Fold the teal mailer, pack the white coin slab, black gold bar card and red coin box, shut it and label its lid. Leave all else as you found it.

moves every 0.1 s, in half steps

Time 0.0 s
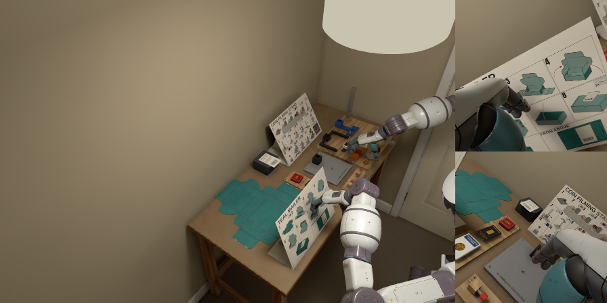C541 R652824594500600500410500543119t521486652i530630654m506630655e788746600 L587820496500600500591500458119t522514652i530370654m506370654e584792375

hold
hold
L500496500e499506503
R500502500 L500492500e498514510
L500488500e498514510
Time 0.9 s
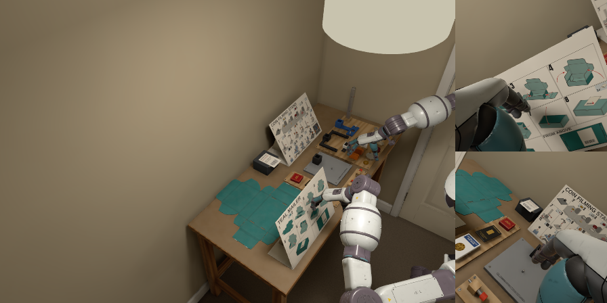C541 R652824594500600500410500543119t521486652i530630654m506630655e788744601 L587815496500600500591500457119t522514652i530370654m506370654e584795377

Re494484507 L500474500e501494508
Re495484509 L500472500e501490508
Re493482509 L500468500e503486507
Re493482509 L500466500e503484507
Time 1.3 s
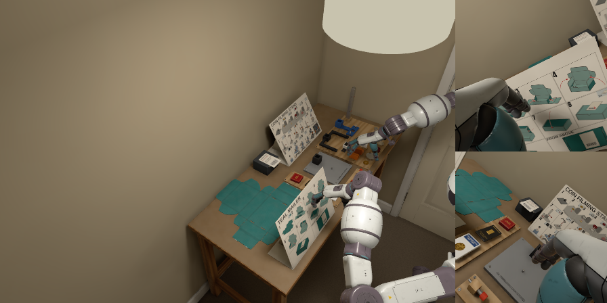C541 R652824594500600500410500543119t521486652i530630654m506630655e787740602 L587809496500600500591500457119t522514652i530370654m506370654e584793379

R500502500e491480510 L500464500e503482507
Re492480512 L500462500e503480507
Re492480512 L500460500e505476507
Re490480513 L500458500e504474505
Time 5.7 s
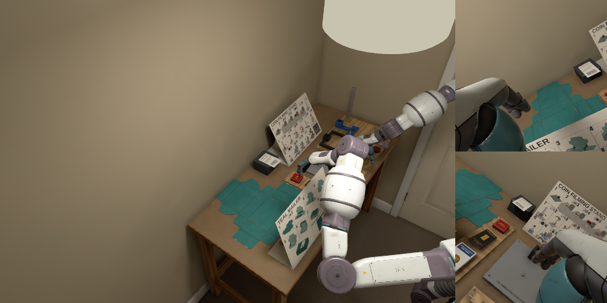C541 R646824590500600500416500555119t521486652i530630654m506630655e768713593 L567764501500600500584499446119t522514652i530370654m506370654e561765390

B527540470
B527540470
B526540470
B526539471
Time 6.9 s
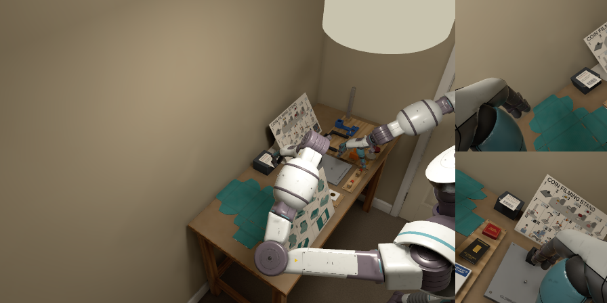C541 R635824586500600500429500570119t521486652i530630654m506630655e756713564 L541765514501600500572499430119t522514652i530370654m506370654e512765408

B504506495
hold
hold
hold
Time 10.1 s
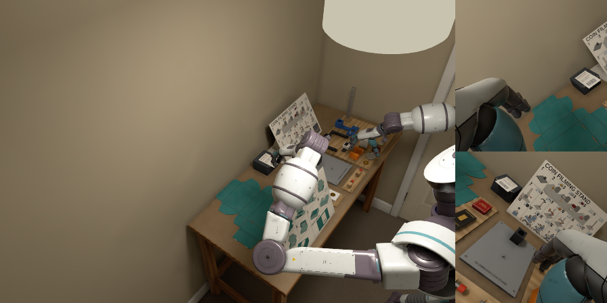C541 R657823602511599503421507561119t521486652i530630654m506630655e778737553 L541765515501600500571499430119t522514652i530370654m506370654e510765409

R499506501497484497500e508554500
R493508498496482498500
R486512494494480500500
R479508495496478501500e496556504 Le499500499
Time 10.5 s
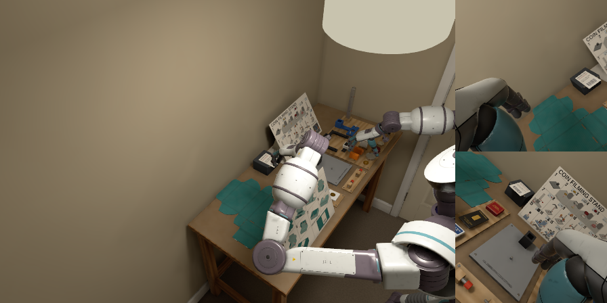C541 R655824602511599502414509550119t521486652i530630654m506630655e779748553 L541765515500600500571499430119t522514652i530370654m506370654e510765408

R475508493496476501500
R468504488499474501500
R462506485497474503500e477552513
R462502485497474503500e475540514
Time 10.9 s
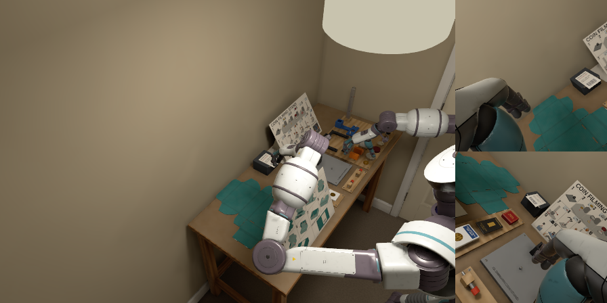C541 R649825599510599502407509535119t521486652i530630654m506630655e776758554 L541764515500600500571499430119t522514652i530370654m506370654e510764409

R458498487498474504500e475538514
R458498484500474503500e472540514
R457496485501474504500e472536514
R456494484501474504500e467532517
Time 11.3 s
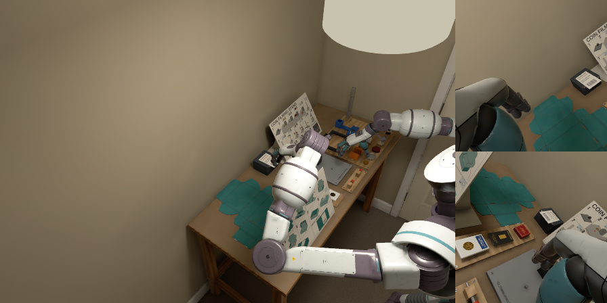C541 R640825596507600504402506517119t521486652i530630654m506630655e771766557 L541764515500600500571500430119t522514652i530370654m506370654e510764409

R456496484501474504500e467528517
R456490484501474504500e467524517
R460490485501476504500e468520515
R461490484501478504500e468518515
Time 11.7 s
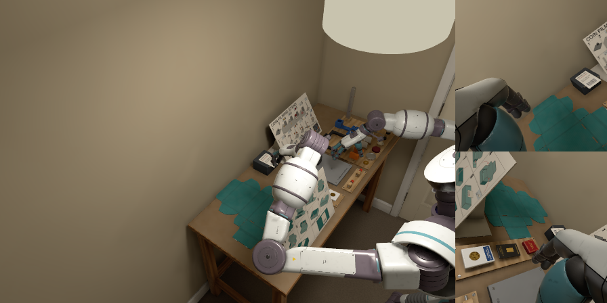C541 R631823593503600506400504499119t521486652i530630654m506630655e764771561 L541765515501600499571499430119t522514652i530370654m506370654e510764408

R462488485501480504500e471514516
R465490486503482503500e472512514
R471490489503484503500e475510512
R474486492503486503500e477506510
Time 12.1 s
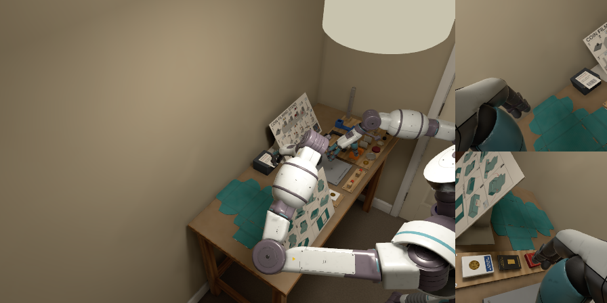C541 R624820591500600508401501487119t521486652i530630654m506630655e759774564 L541764515500600500571500430119t522514652i530370654m506370654e510764409

R479494492500488503500e481506509
R482496492500490503500e485506508
R486494494501492501500e488504505
R490496495501494501500
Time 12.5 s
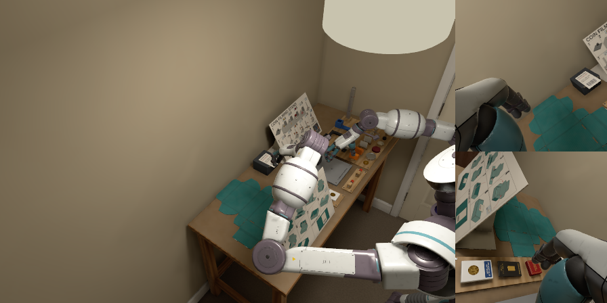C541 R621820589499600508402500480119t521486652i530630654m506630655e755775565 L541764515500600500571499430119t522514652i530370654m506370654e510765409

hold
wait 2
R500498500
hold
L501504499t500499500i500501500m500501500
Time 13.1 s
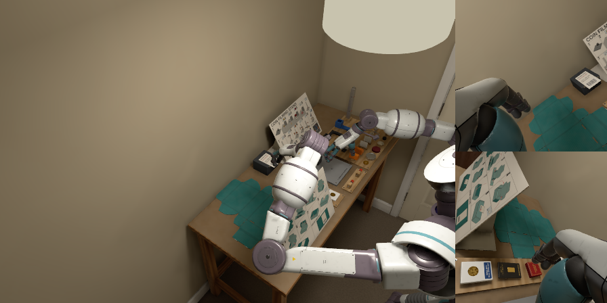C541 R621819589498600508402500480119t521486652i530630654m506630655e755775565 L541765515500600500571499430119t522514652i530370654m506370654e510764409

L511530498499496499500t500496501i500504501m500505500e496494490
L523562498497492497500t500492501i500508501m500508500e493482477
L531582499496490496500t500490501i500510501m500511500e493474477
L533584497496490496500t500489500i500511500m500511500e494474481
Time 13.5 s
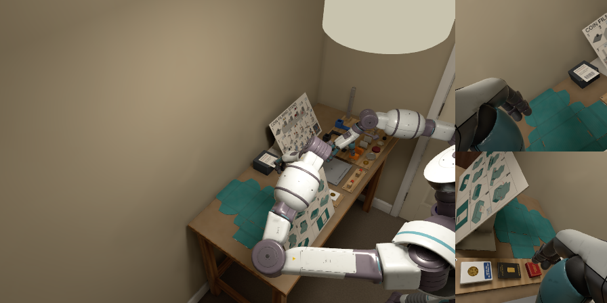C541 R621819589498600509402500480119t521486652i530630654m506630655e755775565 L546777515502600498575497434104t522504653i530381655m506380654e509762406

L533586495496492496500t500489500i500510500m500511500e498498489
L530586492497494494500t499489500i500510500m500511500e502524493
L527586489499496496500t500489500i500510500m500511500e505542493
L525586486t500489500i500511500m500511500e505546487
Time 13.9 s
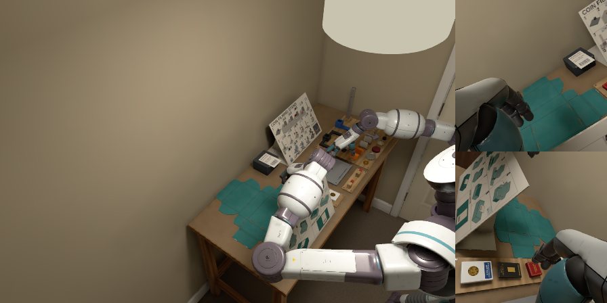C541 R621820589498600508402500480119t521486652i530630654m506630655e755775565 L552794512505600496577493437077t521491653i530394655m506393654e509764404

L520570487t500489500i500511500m500511500e505536487
L515550487t500490500i500511500m500511500
L510534491t500490500i500511500m500511500
L506526495t500491500i500511500m500511500
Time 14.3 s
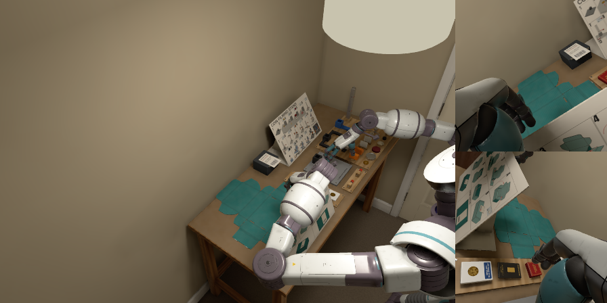C541 R621819589498600508402500480119t521486652i530630654m506630655e755775565 L555803510505600496577493437054t521480653i530406655m506405654e510771401

L501512499t500491500i500511500m500511500
Lt500491500i500506500m500505500
L500500500t500497500i500502500m500501500
Lt500494499i500506499m500503499
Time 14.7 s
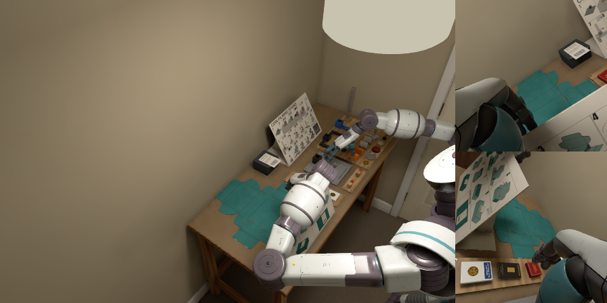C541 R621819589498600508402500480119t521486652i530630654m506630655e755775565 L555805510505600496577493437035t521470653i530415655m506414655e510771401

Lt500501500i500502500m500501500
L501502499t500497500i500504500m500505500
L503506497t500497500i500504500m500504500
L504508496t500496500i500506500m500505500
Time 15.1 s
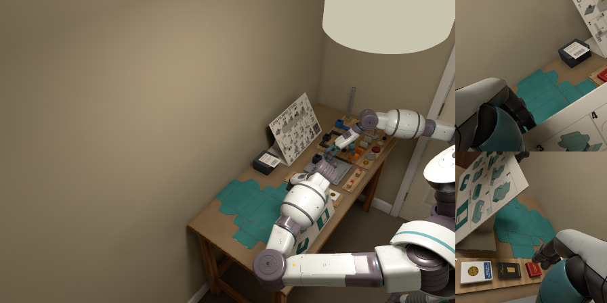C541 R621819589498600508402500480119t521486652i530630654m506630655e755775565 L555806510505600496577493437027t522467653i530421655m506419654e510772401

Lt500496500i500506500m500505500
Lt500496500i500505500m500504500
Lt500496500i500506500m500505500
Lt500496500i500506500m500505500
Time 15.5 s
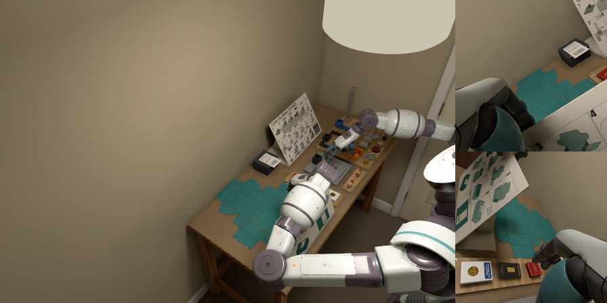C541 R621819589498600508402500480119t521486652i530630654m506630655e755775565 L555806509505600496577493437016t522463653i530428655m506424654e510772401

Lt500496500i500506500m500505500
Lt500496500i500506500m500505500
Lt500496500i500505500m500505500
Lt499496500m500505500
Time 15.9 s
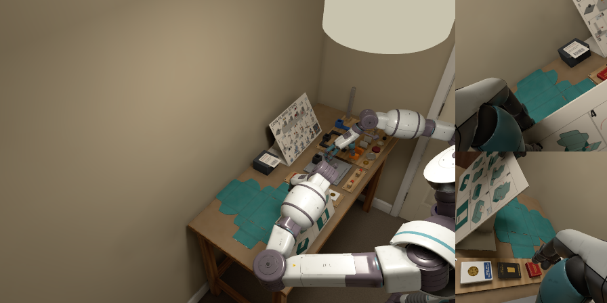C541 R621819589498600508402500480119t521486652i530630654m506630655e755775565 L555806509505600496577493437007t522458653i530433655m506430654e510772401

Lt499496500m500505500
Lt500496500i500502499m500504500
Lt500498500
Lt501488496i500510496m500503498
Lt503476491i499518493m500507496
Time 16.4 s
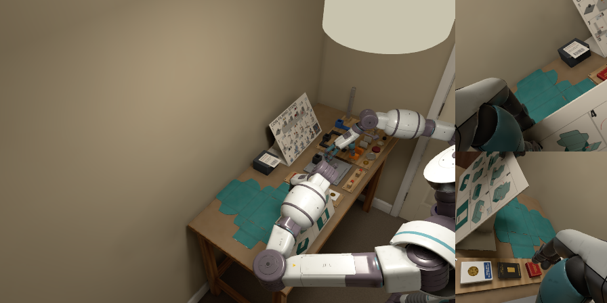C541 R621819589498600508402500480119t521486652i530630654m506630655e755775565 L555806510505600496577493437000t521455653i530435655m506434655e510772401

Lt504468486i499524489m501510494
hold
Lt504469486i499524489m501510494
Lm500510495
L503498497
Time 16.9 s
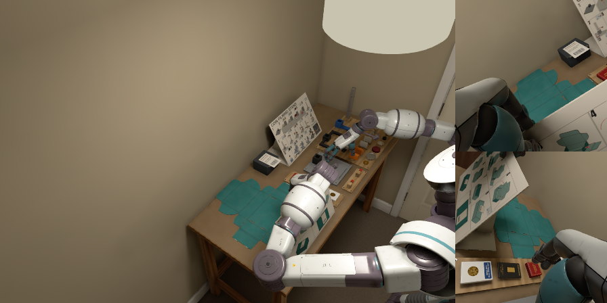C541 R621819589498600508402500480119t521486652i530630654m506630655e755775565 L555806509506600496577493437000t522453653i530436655m506435654e510772401

L507496496
L510496493
L510496493
hold
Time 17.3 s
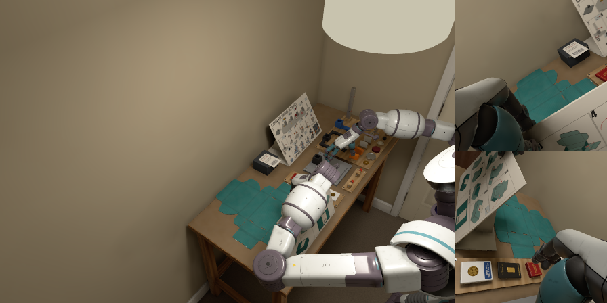C541 R621819589498600508402500480119t521486652i530630654m506630655e755775565 L557805508506600496577493437000t522453653i531437655m506435654e510772401

hold
hold
L510496491
L521492481
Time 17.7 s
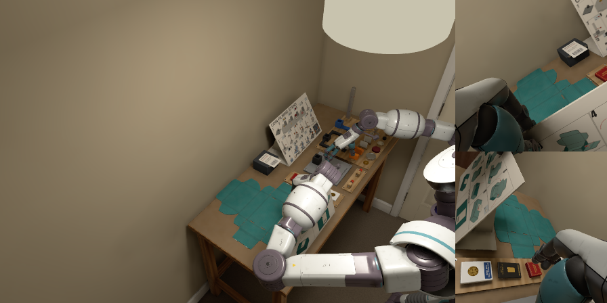C541 R621819589498600508402500480119t521486652i530630654m506630655e755775565 L558805508506600496577493437000t522453653i531437655m506435654e510772401

L531488475e499490501
L534486472e497472503
L532480473e494452503
L528474477e491438502
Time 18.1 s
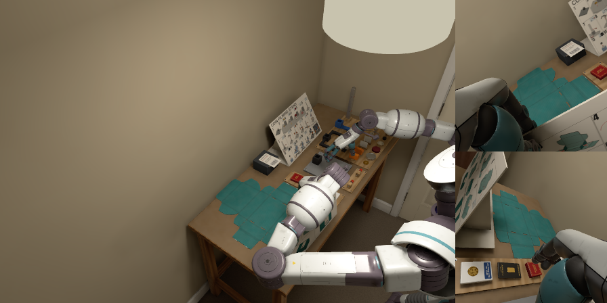C541 R621819589498600508402500480119t521486652i530630654m506630655e755775565 L565802502505600497577494437000t521454653i531438655m506435654e509768400

L518462487e491432502
L509456495e494446505
L500454500499500499500e498460507
L500464500e497462503
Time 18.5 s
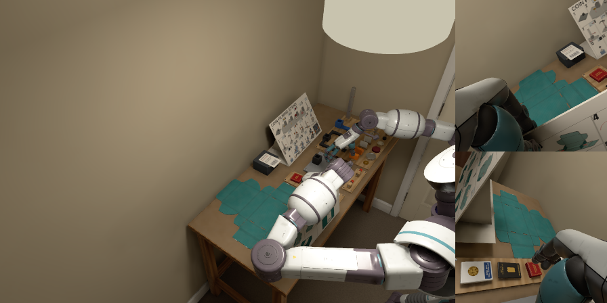C541 R621819589498600508402500480119t521486652i530630654m506630655e755775565 L566795501505600496577493437000t521454653i531438655m506435654e508757401

L500476500e499468501
L500488500
hold
hold
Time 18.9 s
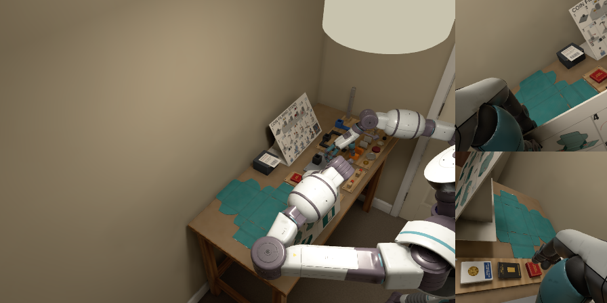C541 R621819589498600508402500480119t521486652i530630654m506630655e755775565 L566792501506600496577493437000t521454653i531438655m506435654e508753401

hold
L488498508
L475498517
L456500529500498500500
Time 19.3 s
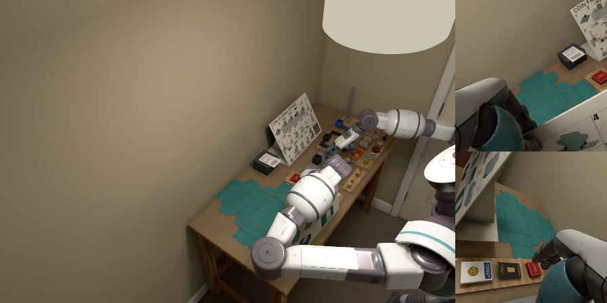C541 R621819589498600508402500480119t521486652i530630654m506630655e755775565 L563792503506600496577493437000t521454653i531438655m506435654e508753401

L444500537
L428500549500498500500e499498496
L416500557500498500500e500494500
L409498561e501496504
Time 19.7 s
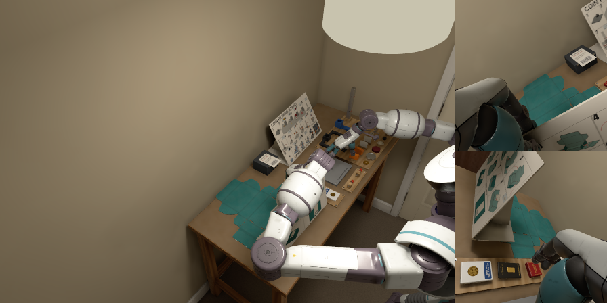C541 R621819589498600509402500480119t521486652i530630654m506630655e755775565 L548792513506600495578492438000t521454653i531438655m506435654e508753401

R497502500500498500500 L409500561501498501500e501500510
R480512502500488500500 L409500561e502500514
R460522507500478500500 L409500563503498500500t505467486i498521490e502500520
R446526509500472500500 L408498565503498500500e503498524
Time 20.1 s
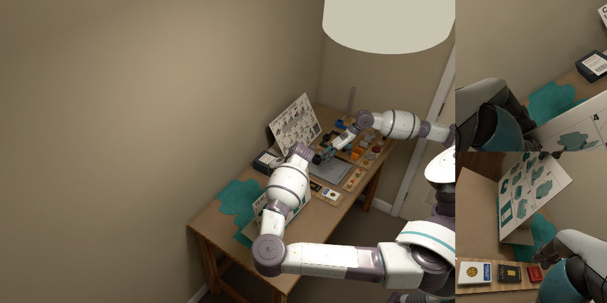C541 R616822590497600508405500470119t521486652i530630654m506630655e750778567 L530792525506600495579492439000t521454653i530438655m506435654e508753404

R444528507500470500500 L406502563e504500529
R444524507500470500500 L408500562501498501500e506498530
R447524504500470500500 L409496561e508496536
R447528504501470499500 L412498561503496503500e509498540
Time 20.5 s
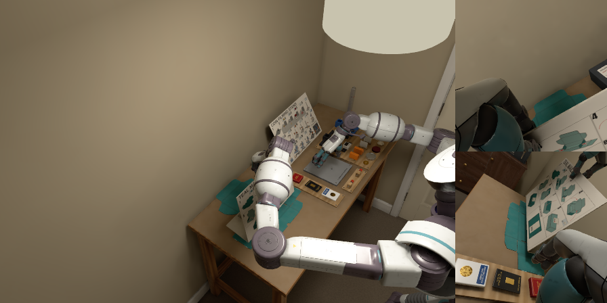C541 R606827591496600507412500453119t521486652i530630654m506630655e735787570 L514793536507600495580491440000t521454653i529437655m506436654e509752410

R447528504501470499500 L412500561e511498544
R446526509500470500500 L411500562e512498549
R446526509500472500500 L408500562501498501500e514496555
R446526506500472500500 L409498563e517494560
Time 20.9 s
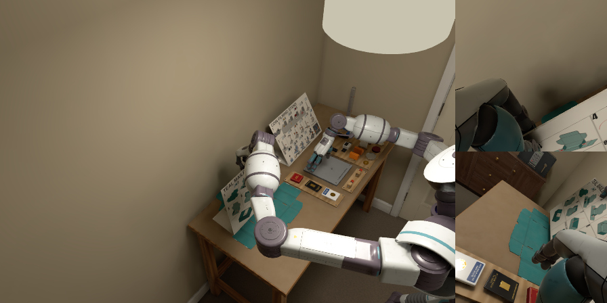C541 R594833592494600506425500434119t521486652i530630654m506630655e719792571 L493794550507600495581491442000t521454653i529437655m506436654e512752421

R450524505501472499500 L413498562e521494562
R469516504503482500500 L422498554503498503500e521494559
R482506498 L435496545e521492553
R467510476500500500500 L453498532503498503500e518494541
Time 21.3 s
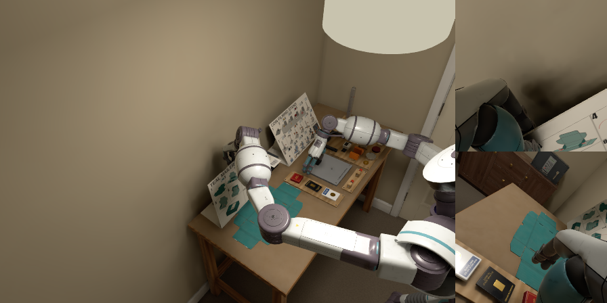C541 R588836593494600506433500426119t521486652i530630654m506630655e708794572 L479794559507600495581491442000t521454653i529437655m506435654e516751433

R433516450500498500500 L469494525
R411524435 L482498513
R404526433
R407526436
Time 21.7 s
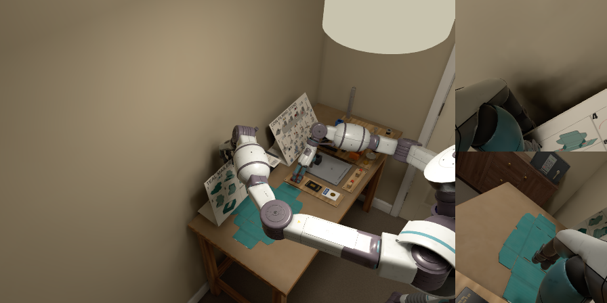C541 R570841580494600506433500425119t521486652i530630654m506630655e696798570 L475794562506600496582492443000t521454653i529437655m506436654e518750437

R408524435501498501500e426516486
R411524435
R411522435
R410524436
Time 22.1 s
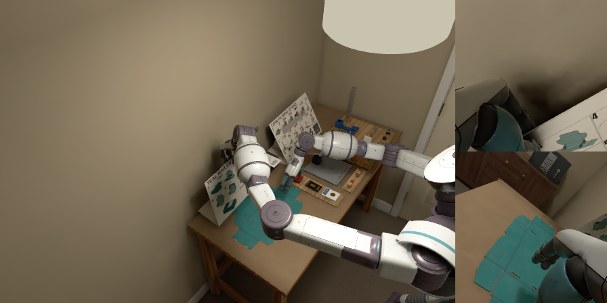C541 R552846568494600506434501425119t521486652i530630654m506630655e680801566 L475794563506600496582493443000t521454653i529437655m506435654e518750437

R408526435499498501500
R408528435
R414532438501498501500e422508468
R432552451e439512469
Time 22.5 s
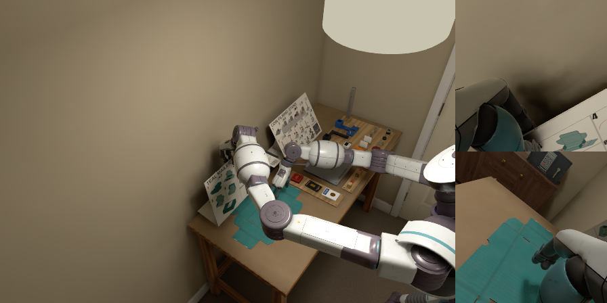C541 R536851556494600505435500424119t521486652i530630654m506630655e663804560 L475794563506600496582493443000t521454653i529437655m506435654e518750437

R454572467
R478574482
R493558495 L501498501
R500542503
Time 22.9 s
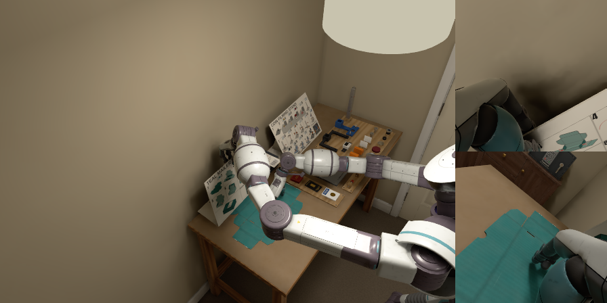C541 R529864552494600506435501424119t521486652i530630654m506630654e656808554 L475794563506600496582493443000t521454653i529437655m506435654e518750437

R503536500
R501520499
hold
hold
